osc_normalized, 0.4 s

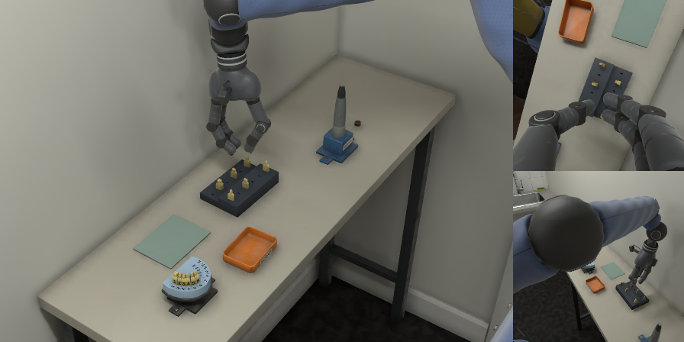R 873 -97 122, -17 4 -99, 86 49 -13, 12, tips 0 -18 177, 15 17 178, -15 17 178. Base. Camera -181 796 1126, 59 -52 -62, -67 -75 0

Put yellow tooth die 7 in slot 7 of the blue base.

[0.176, -0.227, -0.203, 0.038, -0.011, -0.627, 0.84, 0.000, 0.000, 0.000, 0.000, 0.000, 0.000, 0.000, 0.000, 0.000, 0.000, 0.000, 0.000]
